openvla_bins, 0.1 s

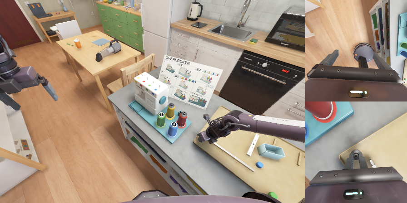R 299 226 743, -7 50 87, 95 -24 21, 16. L -421 0 443, 1 69 72, 92 -28 26, 110. Base. Head -6 48. Camera 729, 0 -66 -75

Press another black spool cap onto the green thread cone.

128 128 128 128 128 128 0 128 128 128 128 128 128 255 128 128 128 128 128
